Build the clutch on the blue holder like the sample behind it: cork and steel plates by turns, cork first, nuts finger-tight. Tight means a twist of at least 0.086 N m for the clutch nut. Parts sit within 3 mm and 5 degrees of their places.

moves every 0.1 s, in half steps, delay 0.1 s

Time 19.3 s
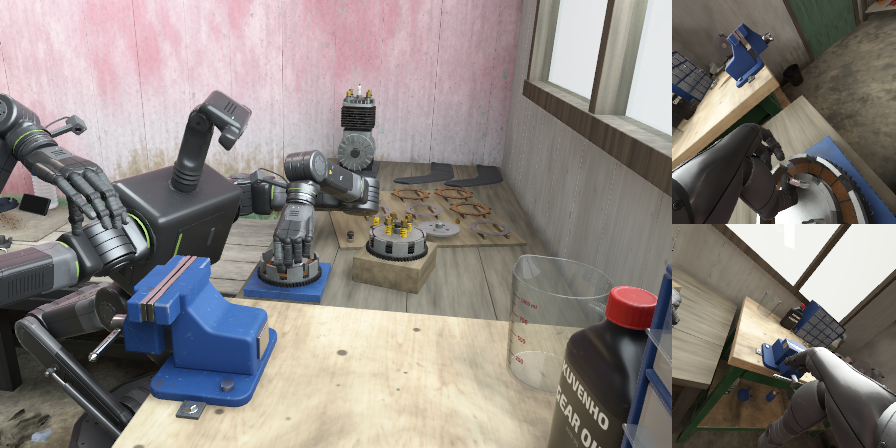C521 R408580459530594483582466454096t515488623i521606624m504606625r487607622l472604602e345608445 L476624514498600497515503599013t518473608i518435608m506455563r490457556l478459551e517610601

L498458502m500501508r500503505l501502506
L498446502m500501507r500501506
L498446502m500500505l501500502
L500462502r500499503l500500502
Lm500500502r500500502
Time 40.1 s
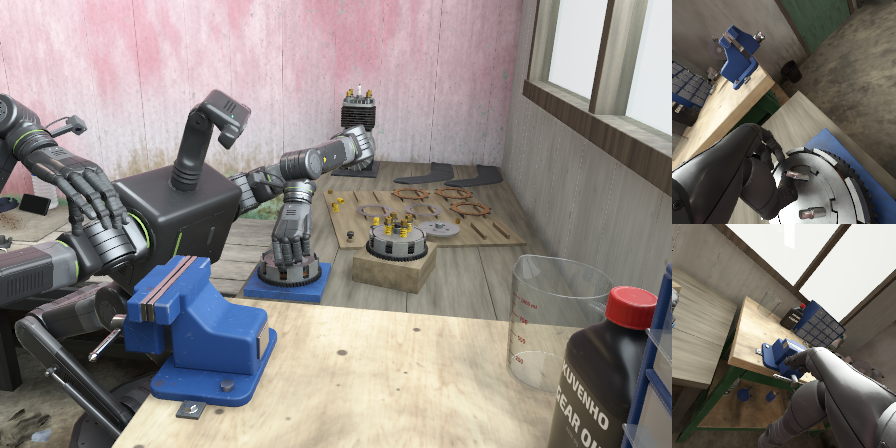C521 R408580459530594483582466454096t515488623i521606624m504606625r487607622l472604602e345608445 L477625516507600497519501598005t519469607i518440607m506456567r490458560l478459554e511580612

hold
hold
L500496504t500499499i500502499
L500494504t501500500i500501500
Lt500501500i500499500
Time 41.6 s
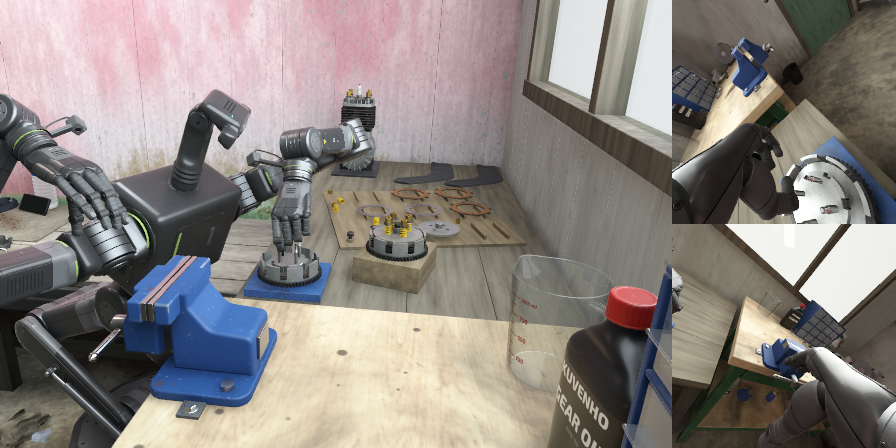C521 R408580459530594483582466454096t515488623i521606624m504606625r487607622l472604602e345608445 L477613516507600497519501598017t517476606i517431607m506457574r490458563l479461559e509576613

Lr500501501
L500498504r500501501
R496490504e494494502 L498490504e508512494
R492474506498500498500e490480504 L496472504498500498500r500501501e513526483
R492454508e488462507 L494452504e515530475
R492442508e492450504 L494442504498500498500r500501501e509526470
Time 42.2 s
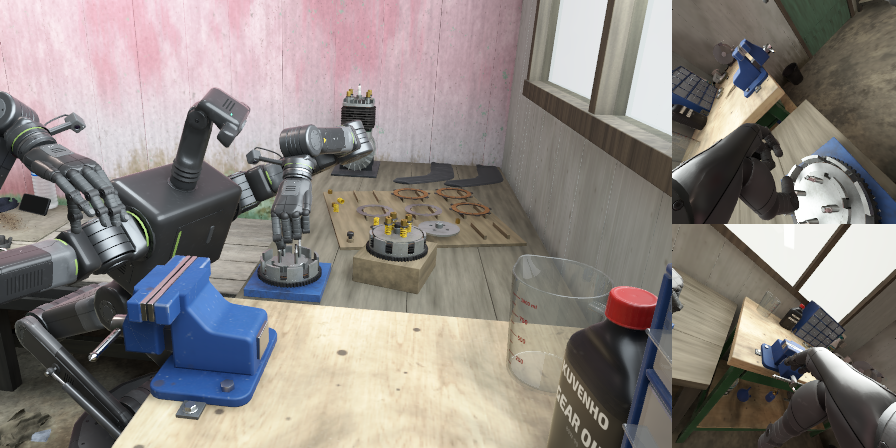C521 R407577459531594483582465454096t515488623i521606624m504606625r487607622l472604602e344604446 L477610516508600496519502598017t517476606i517431607m506457574r490459565l479461560e511580611

R496448504e486454507 L498450504r500500501e501512476
R500462502500500500500e478464511 L500464502e495504484
R502468502e475468513 L502470502e491498488
R502466502e474464511 L500466502e491498486
R502466502e475462513 L502468502e489502484
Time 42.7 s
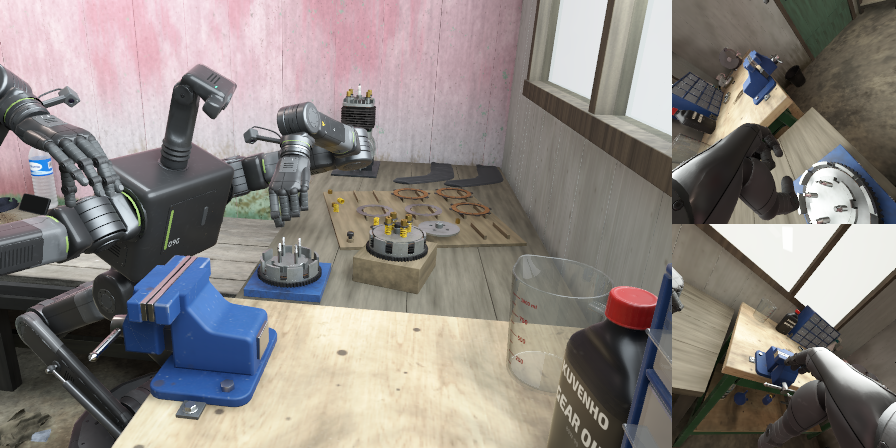C521 R406566460531593483582464454096t515488623i521606624m504606625r487607622l472604602e340593448 L477599516508600496519502598017t517476606i517431607m506457574r490460566l479461560e510581607

R506472500e469466515 L504476500502500502500e489510482
R508486498500500502500e463474520 L506490500e489522482
R506498500e471488515 L504500500e495522486
Re486498509
hold
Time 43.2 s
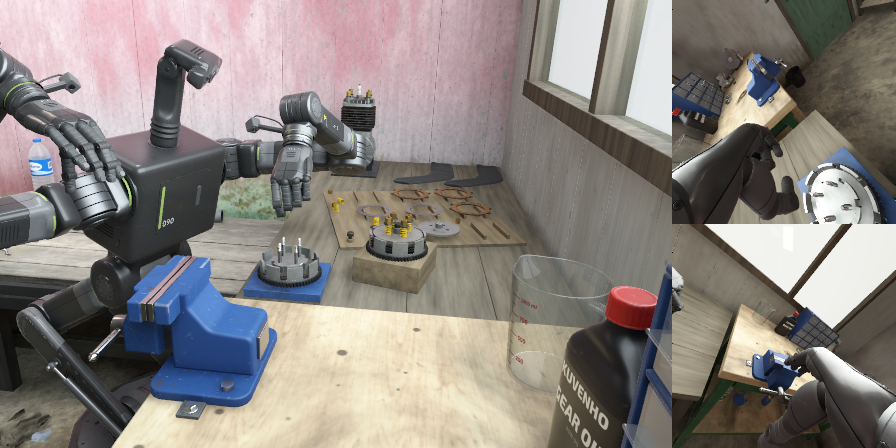C521 R408563459530594483582465454096t515488623i521606624m504606625r487607622l472604602e333587451 L477596516507600497519501598017t517476606i517431607m506457574r490460566l479461560e508584604

hold
hold
L509498532500486500500t500501500
L523504561500470502500
L538508586500456502500
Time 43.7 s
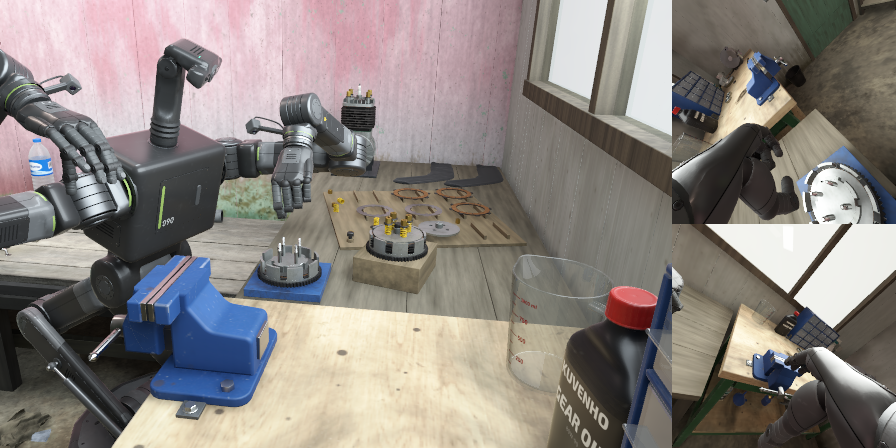C521 R408563459530594483582465454096t515488623i521606624m504606625r487607622l472604602e334587451 L478596517508600498516501599017t517476606i517430607m506457574r490460566l479461560e508584605

R500496504500500500500 L542510596500448502500
L545510602500444502500
L547510606500442502500
L549512608500440504500
L549512608500440504500e481498603
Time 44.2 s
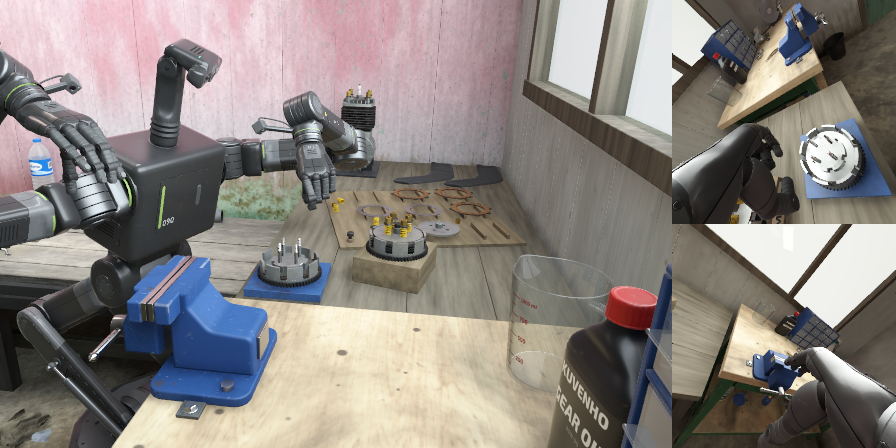C521 R408563459530594483582465454096t515488623i521606624m504606625r487607622l472604602e333587451 L490599543506600500467502595018t517477606i517431607m506457574r490460566l479461560e509586634

L549512610500440502500
L549512610500442502500
L549514608500442502500
L549514610500440502500
L547512610500440502500
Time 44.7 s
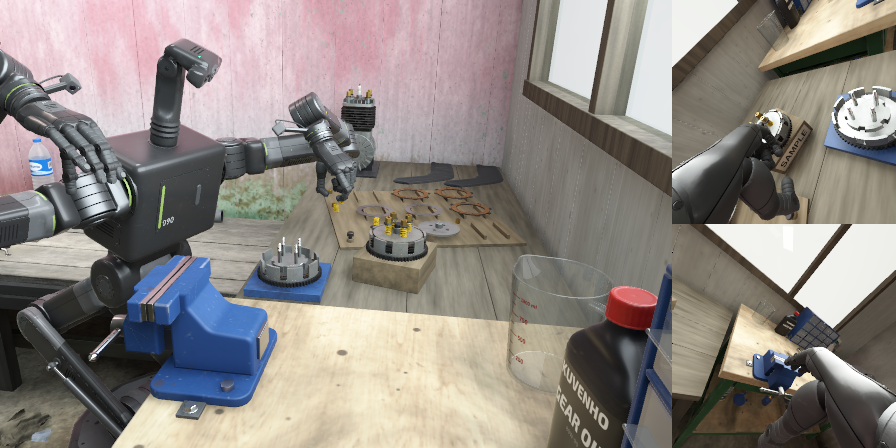C521 R408563459530594483582465454096t515488623i521606624m504606625r487607622l472604602e333588451 L502603570502600501425501566018t517477606i517431607m506457574r490460566l479461560e500587658

L547512608500442500500
L549514610500442500500
L549516610500440500500
L549516608500440502500
L549516608500440502500
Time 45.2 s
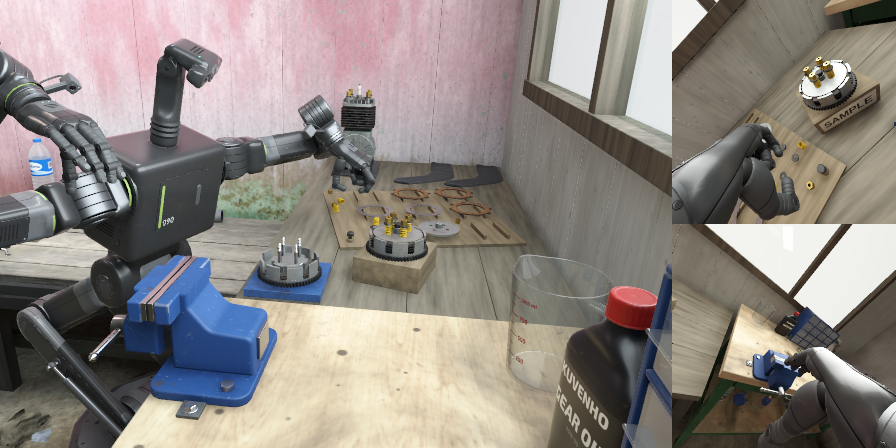C521 R408563459530594483582465454096t515488623i521606624m504606625r487607622l472604602e333587451 L513607594501600501403501526018t517477606i517431607m506457574r490460566l479461560e490589673

L549516608500442500500
L549518610500442498500
L547518608500440498500
L547518606500440500500
L549520606500442500500
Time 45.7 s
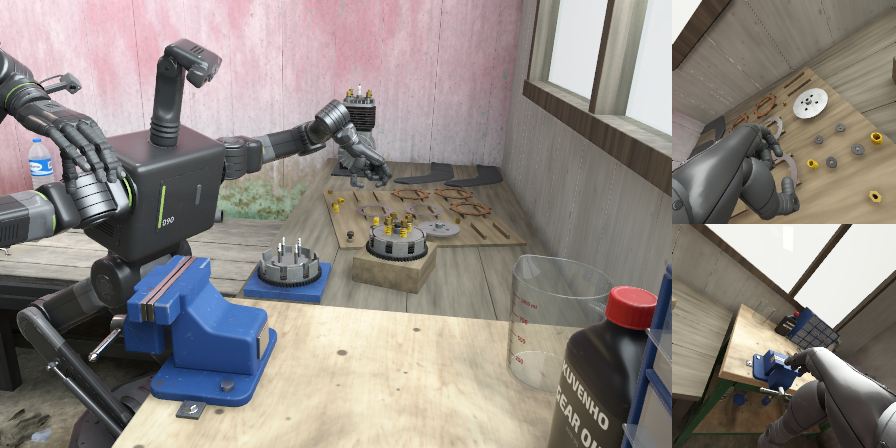C521 R408563459530594483582465454096t515488623i521606624m504606625r487607622l472604602e333587451 L526612624500600500405500470018t517477606i517431607m506457574r490460566l479461560e476590687

L549520608500442500500
L549522608500440500500
L549522606500440498500
L547522604502442498500
L549522606502442500500
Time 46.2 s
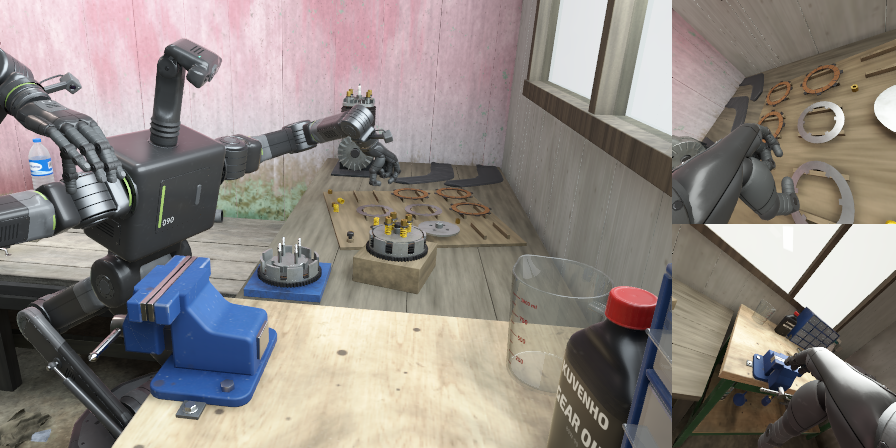C521 R408563459530594483582465454096t515488623i521606624m504606625r487607622l472604602e333587451 L539617650500600499431499427018t517477606i517430607m506457574r490460566l479461560e471590690

L549522606502442500500
L549524604500442500500
L547524604500442498500
L547522604502442498500
L546520600502444500500e541506472
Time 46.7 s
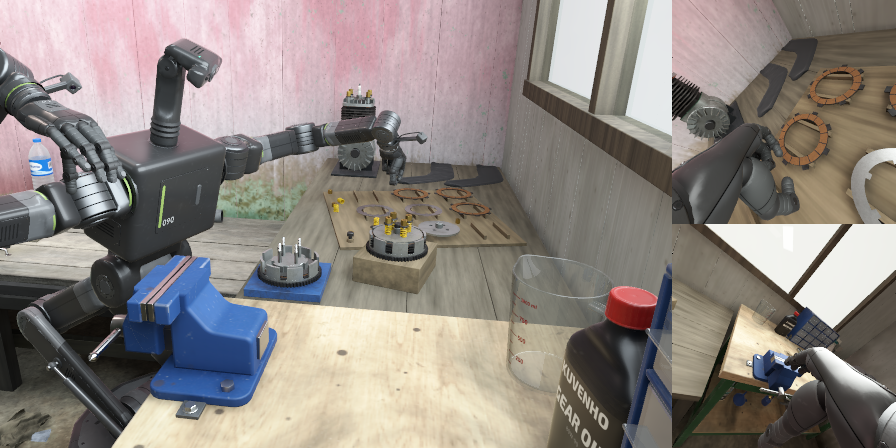C521 R408563459530594483582465454096t515488623i521606624m504606625r487607622l472604602e333587451 L549623674500600499470499405018t517477606i517430607m506457574r490460566l479461560e474591688

L544520590502448500500
L535518571502460498500
L522520547502472498500
L511512522
L504504508500496500500
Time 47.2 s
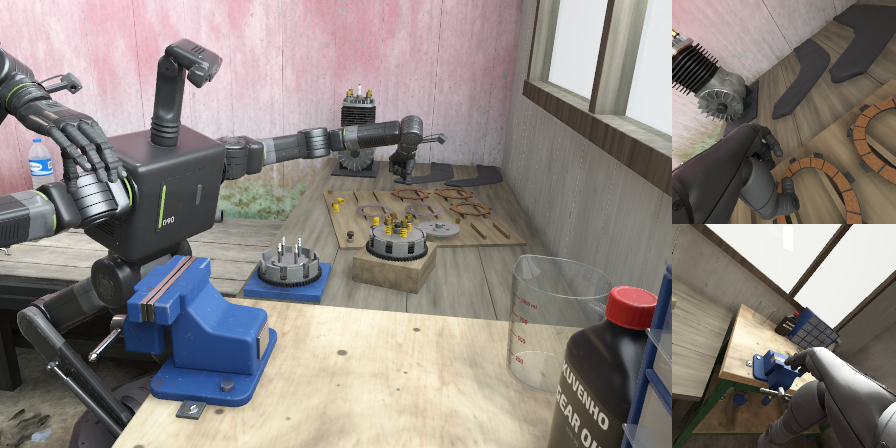C521 R408563459530594483582465454096t515488623i521606624m504606625r487607622l472604602e333587451 L559629696500600500511500401018t517477606i517430607m506457574r490460566l479461560e484593680

L500498500500500500500
hold
hold
L500498498
L500500498
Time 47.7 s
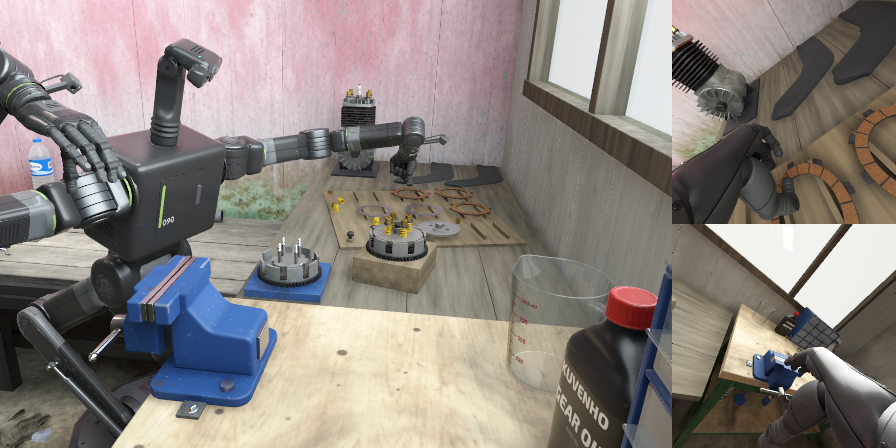C521 R408563459530594483582465454096t515488623i521606624m504606625r487607622l472604602e333587451 L559629696500600500511500401018t517477606i517430607m506457574r490460566l479461560e484593680

L500510498
L500520498
L498524498
L498522498
hold
